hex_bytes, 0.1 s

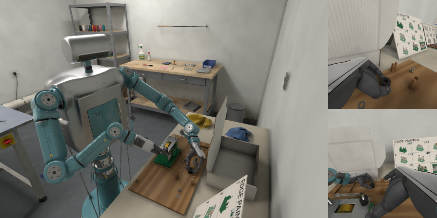R -39 562 692, 51 70 49, 69 0 -72, 72, tips 16 -12 123, 15 105 124, 6 44 74. L 129 695 691, -48 71 -52, -74 0 67, 12, tips 15 -28 124, 15 -65 125, 7 -45 62. Base. Camera 721, -1 45 89, 100 2 0

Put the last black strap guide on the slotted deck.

7DC8408168117C77E963D80084D8008007C080D80080080083F80C7AF8148007ECFFF800800800800800800800800800800800800
